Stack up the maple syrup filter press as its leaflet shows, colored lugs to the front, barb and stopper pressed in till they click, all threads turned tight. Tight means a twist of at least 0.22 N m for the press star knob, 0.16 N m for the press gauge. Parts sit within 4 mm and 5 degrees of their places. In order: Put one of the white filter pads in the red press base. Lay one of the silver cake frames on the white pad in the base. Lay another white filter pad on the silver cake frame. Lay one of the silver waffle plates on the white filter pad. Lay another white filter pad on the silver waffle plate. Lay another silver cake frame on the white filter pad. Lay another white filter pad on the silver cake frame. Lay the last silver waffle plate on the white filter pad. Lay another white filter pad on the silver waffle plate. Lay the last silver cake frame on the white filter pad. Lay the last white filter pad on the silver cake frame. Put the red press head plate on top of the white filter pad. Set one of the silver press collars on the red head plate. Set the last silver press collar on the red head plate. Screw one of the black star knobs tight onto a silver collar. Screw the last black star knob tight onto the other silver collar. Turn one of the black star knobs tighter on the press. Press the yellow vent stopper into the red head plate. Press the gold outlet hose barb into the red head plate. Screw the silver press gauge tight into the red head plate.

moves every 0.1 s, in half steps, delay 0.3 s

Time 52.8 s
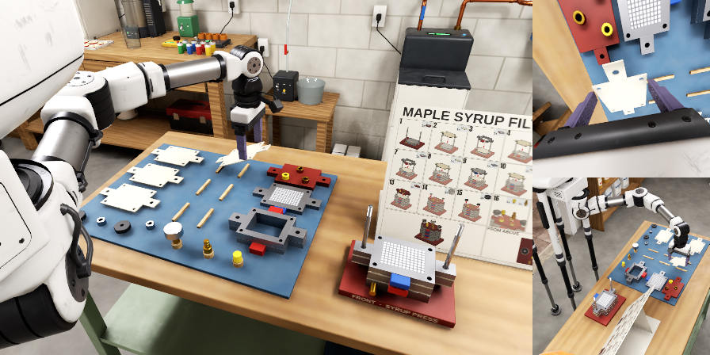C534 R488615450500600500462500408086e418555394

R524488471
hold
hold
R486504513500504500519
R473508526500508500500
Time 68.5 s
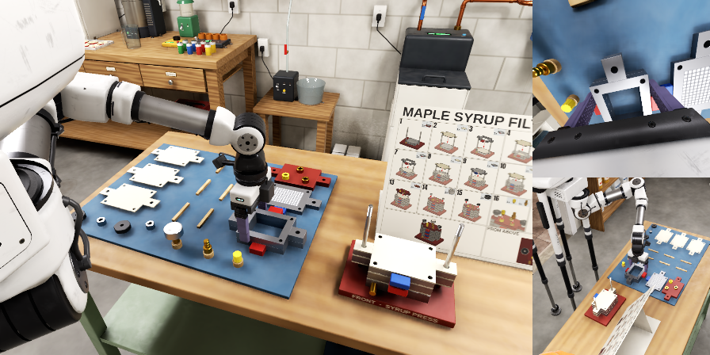C534 R488634396500600500538500592089e402548388

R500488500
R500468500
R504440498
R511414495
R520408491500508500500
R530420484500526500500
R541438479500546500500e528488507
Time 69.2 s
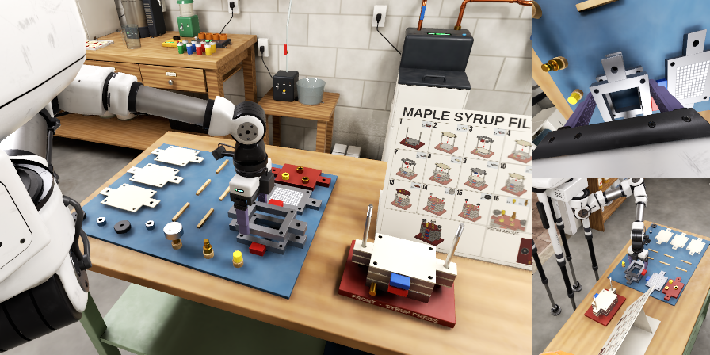C534 R488626395500600500539500592089e402544387

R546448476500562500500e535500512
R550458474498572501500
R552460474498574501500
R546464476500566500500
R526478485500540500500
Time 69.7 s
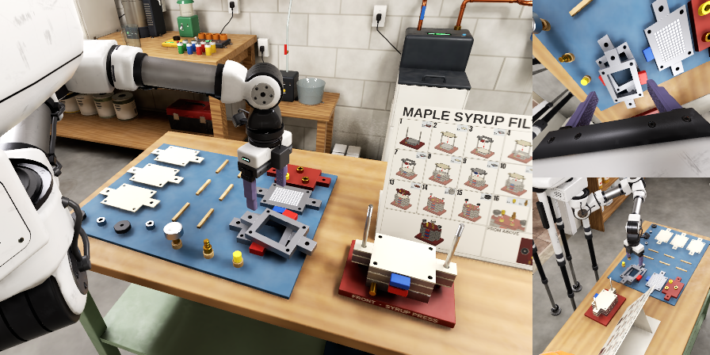C534 R497608391500600500568500574079e407538387

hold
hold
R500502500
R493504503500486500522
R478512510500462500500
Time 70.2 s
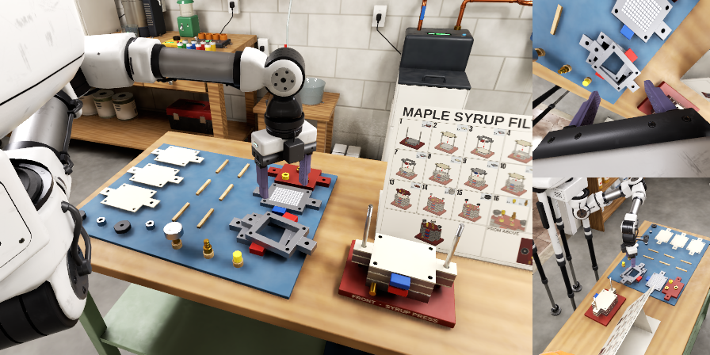C534 R504603387500600500590500544078e414538389

R467522514500440500500
R463530515502428499500
R467540514502440499500
R470554512500464500500
R478560510500484500500
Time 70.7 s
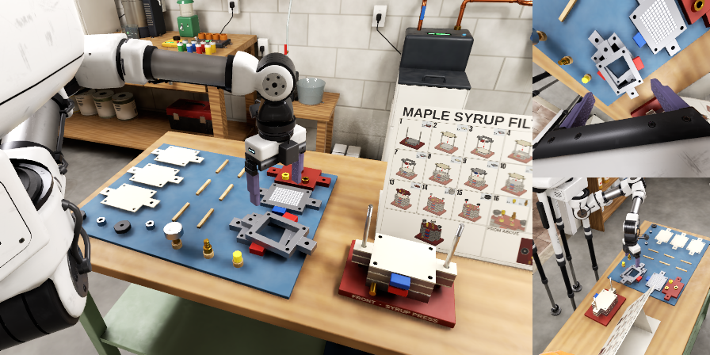C534 R500606389500600500574500568100e411537388

R489554505
R496536502
hold
hold
R500500500
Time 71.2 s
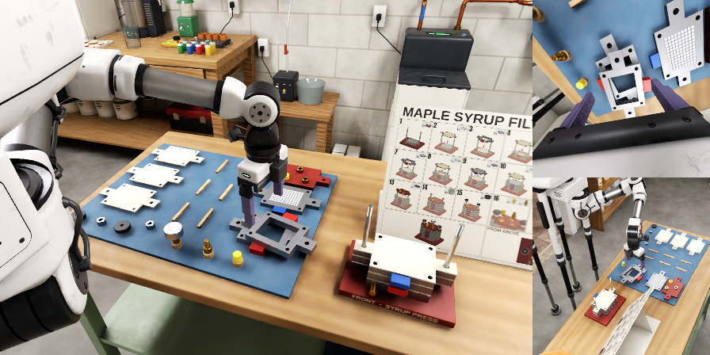C534 R494618391500600500555500583100e406540387

hold
R500504500
R501516502
R501532502
R501540502
R499542503
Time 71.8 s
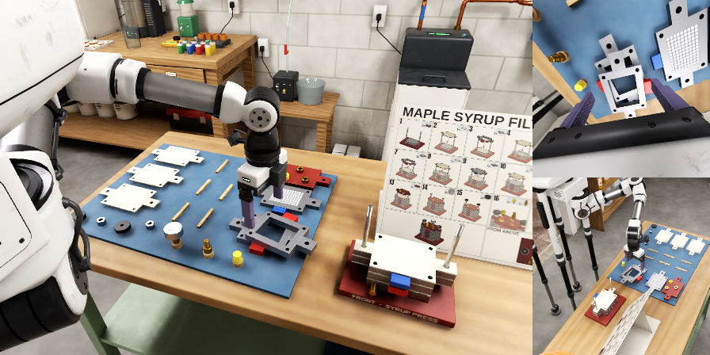C534 R494620391500600500555500583100e406541388

R499538503
R499534503
R500528500
R500524500e500518504
R502516499
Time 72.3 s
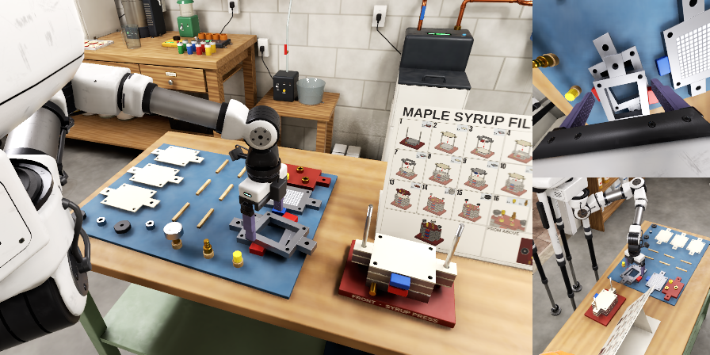C534 R494630392500600500555500583100e408545389

R500506500
hold
hold
R500500500
R500500500500500500478
hold
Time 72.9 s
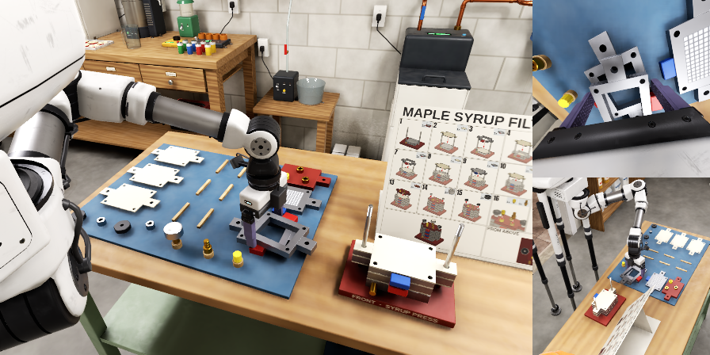C534 R494634392500600500555500583100e408548390

R500500500
hold
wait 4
R500478500
R502454499
R507424497
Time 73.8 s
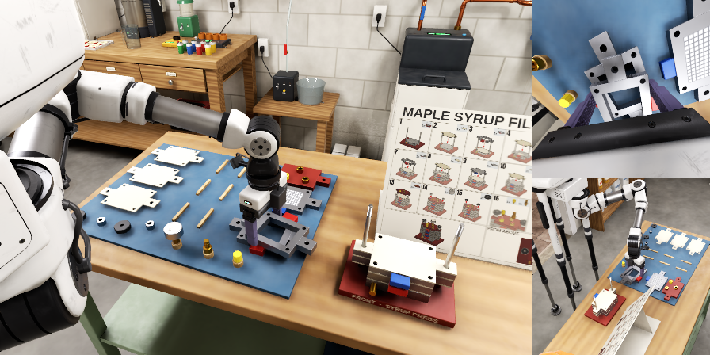C534 R494634392500600500555500583089e408548390

R512408492499504498500
R524410489499520498500
R531426486498538501500
R539440479498558501500
R544446477500570500500
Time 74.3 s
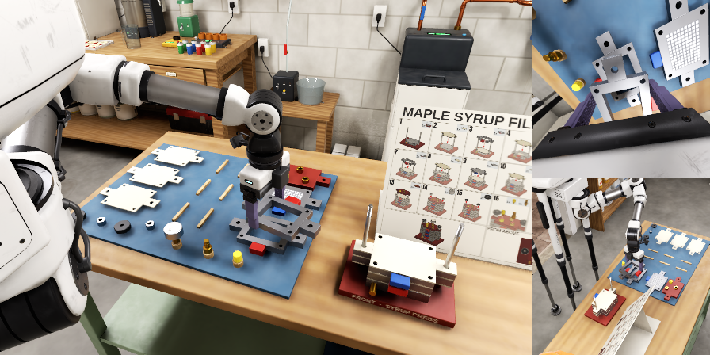C534 R496618391500600500557499582089e408542388

R548448475500574500500e541502512
R550450474500576500500
R550454474500576500500
R552458474500576500500
R553460473500576500500
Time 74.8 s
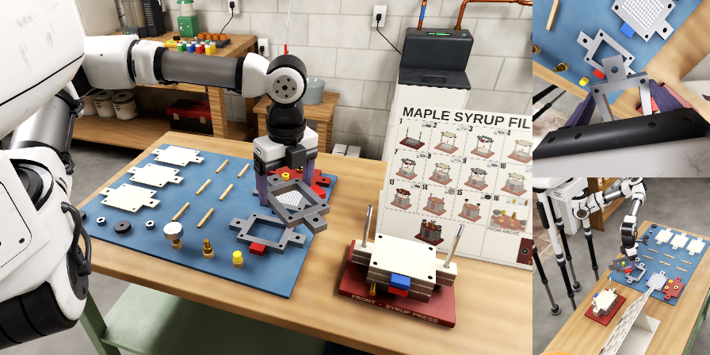C534 R506604386500600500592500540089e415538389

R557464471498576501500
R559468470498576501500
R560474467500576500500
R562480467500576500500
R564484468500576500500e573520501
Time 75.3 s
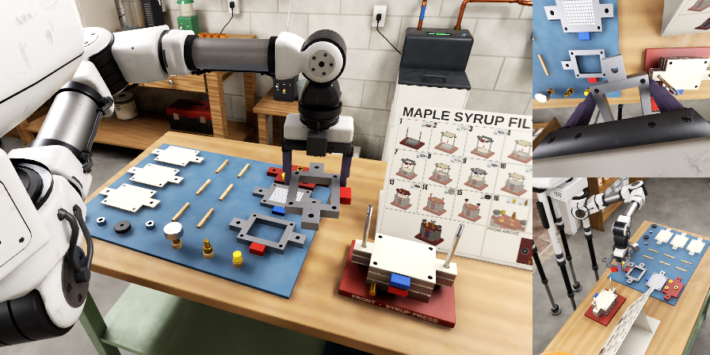C534 R520594379499600500597500474089e429538391

R564490468498576501500e572522499
R564494468498576501500
R562496468500576500500
R564496468500576500500
R563498466500576500500
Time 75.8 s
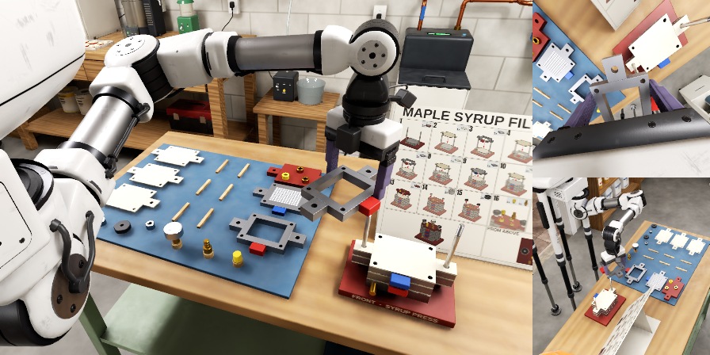C534 R535590371499600500560500420089e447542392

R563500466498576501500
R563500466500576500500
R562500468500572500500
R557504471500556500500
R548512475500536500500
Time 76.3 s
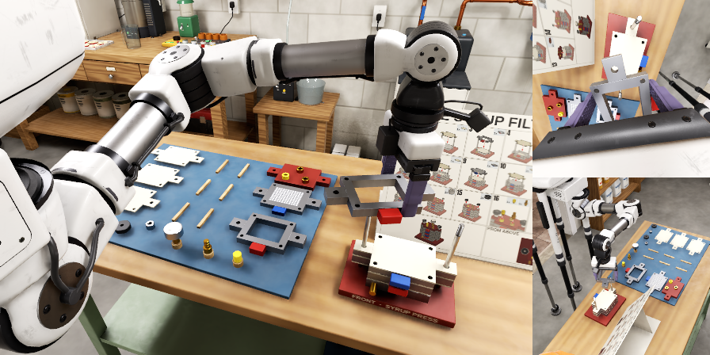C534 R551590363499600500497500400089e464545388

R535520481500518500500
R523524487
R511516495
hold
hold
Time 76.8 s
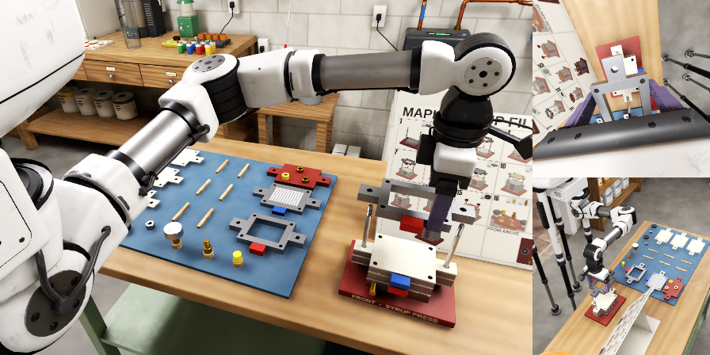C534 R564593357500600500461500408089e478547383

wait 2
R500502500
R500506500
R502508499
R500506500
R500504500
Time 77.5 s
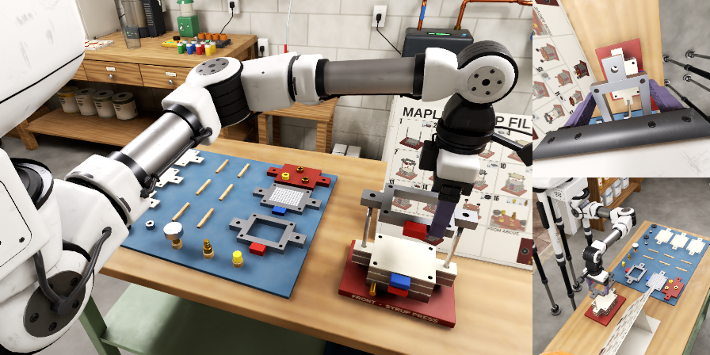C534 R565595356500600500462500408089e479549382

R498504501
hold
hold
hold
R499520498
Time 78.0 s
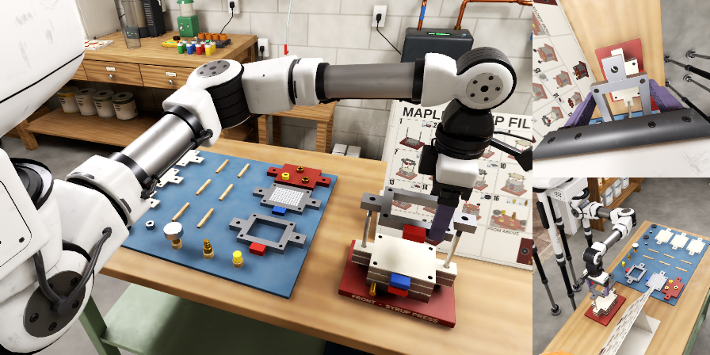C534 R565597356500600500462500408089e479549382

R500546500
R500574500
R501584502
R500580500
R500566500
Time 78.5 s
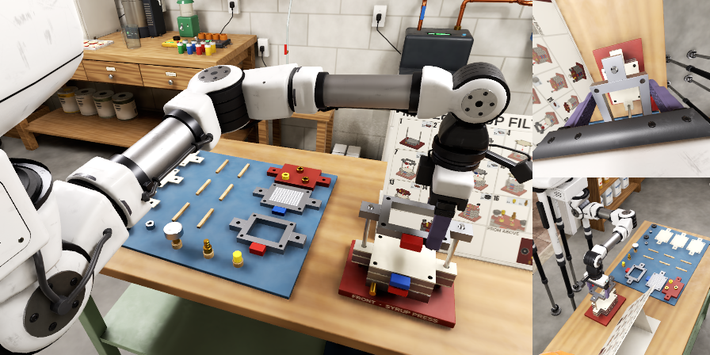C534 R565603356500600500462500408089e479552383

R500546500
R500530500e503526501
R500512500e498512501
Re500506500
hold
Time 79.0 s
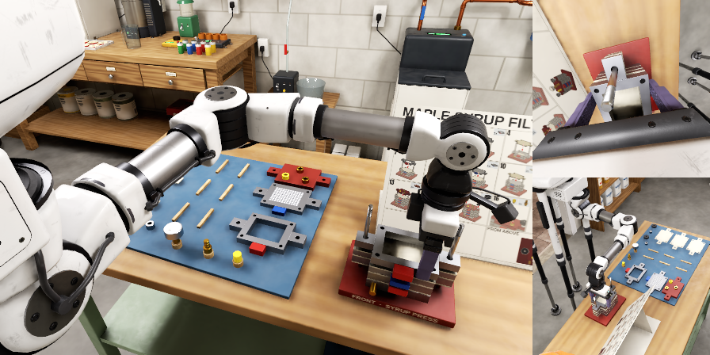C534 R565621356500600500462500408089e479562384

hold
hold
R500504500503502501510
hold
hold
R500500500500500500500
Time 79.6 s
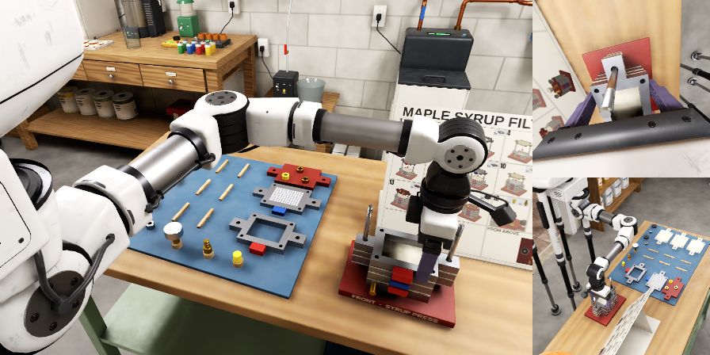C534 R565621356500600499462499408089e479563384

R500486500
R500464500
R500436500
R500412500
R491396504
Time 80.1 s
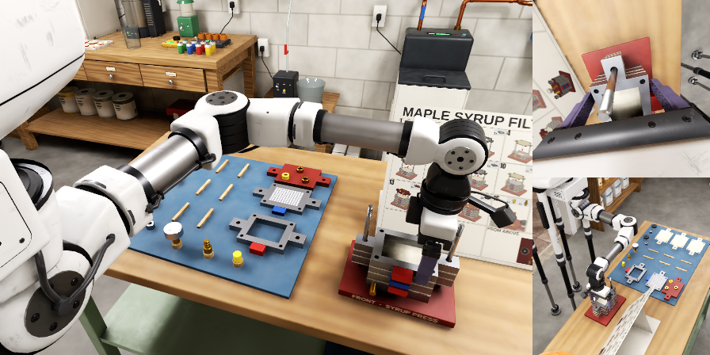C534 R565621356500600500461500408099e479562384

R476392509
R451408523
R424440536
R402474546
R393494550
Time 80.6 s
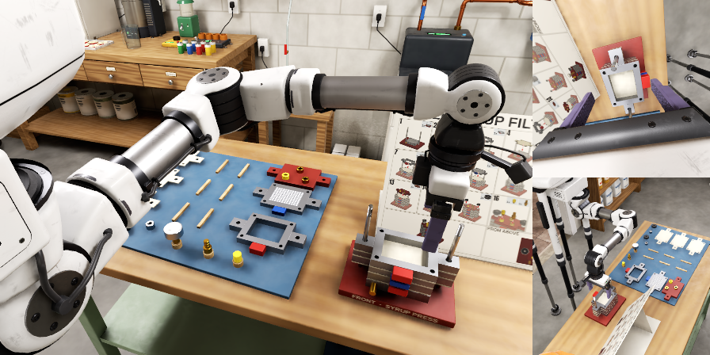C534 R563599357500600500461500408099e477551384

R391504551
R391510551
R391514551e384502517
R391516551e384490506
R391518551e385494499
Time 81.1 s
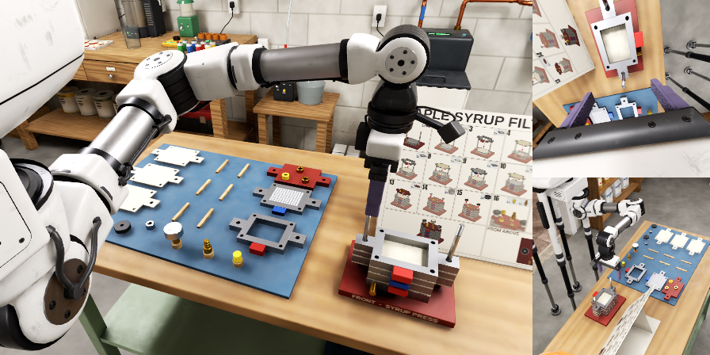C534 R540592368501600500461500408099e454548392

R393520550
R393524550
R393524550
R393524550
R393524550
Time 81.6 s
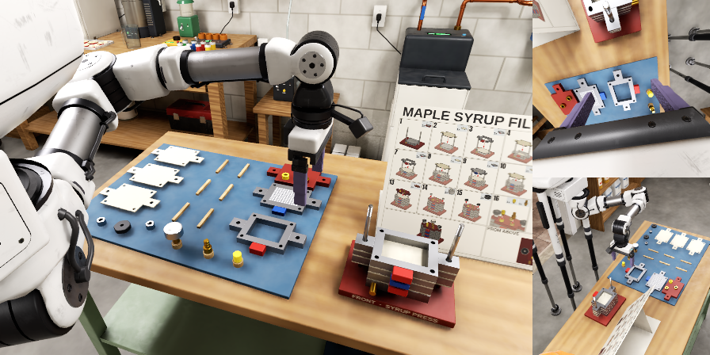C534 R513595380501600500461500408099e424548394

R393526550
R393526550
R392526548499500503500
R392524548
R392524548
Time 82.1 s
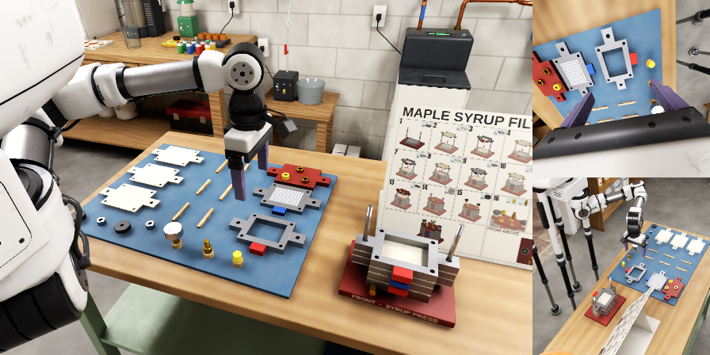C534 R486602393501600500461500408099e397555387

R393524550e431528448
R393524550
R395524549
R394524548
R392524548
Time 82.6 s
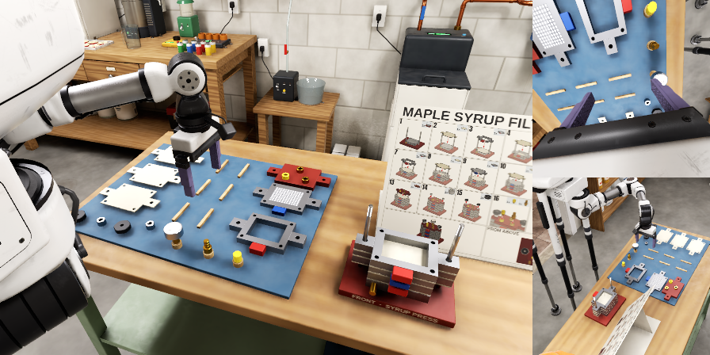C534 R459608405500600500461500408099e376561374

R392526548
R393526550
R400530545
R409536541
R431540532e491526485
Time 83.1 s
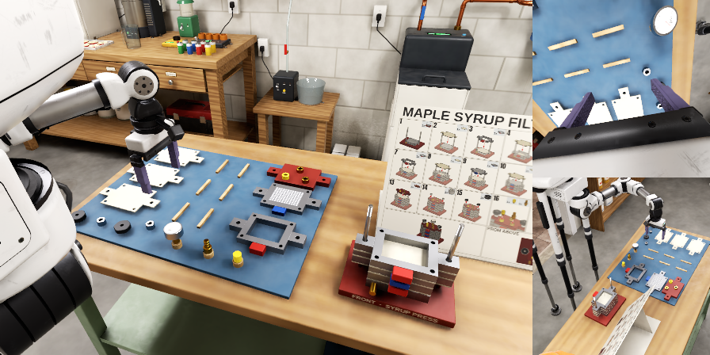C534 R433614418501600500461500408099e363566362

R458540520
R482532509
R495516503
hold
hold
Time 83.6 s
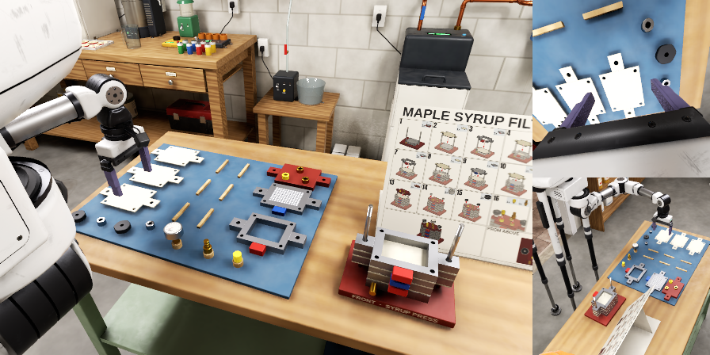C534 R413623427501600500461500408099e359571355

hold
R503518501498498501500
R503538501
R503546501
R501540502
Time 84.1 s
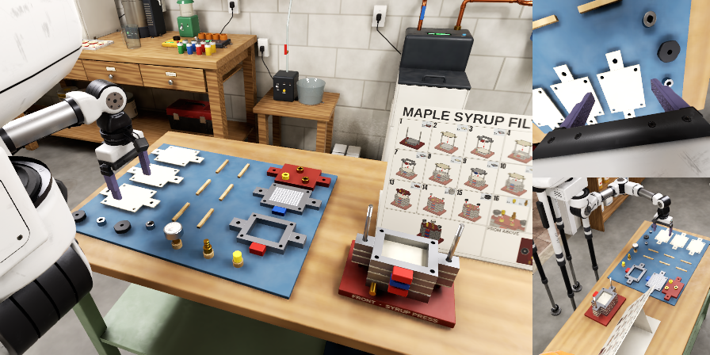C534 R412625427500600500461500408099e359572355

R501534502
R501530502
R500520500
hold
hold
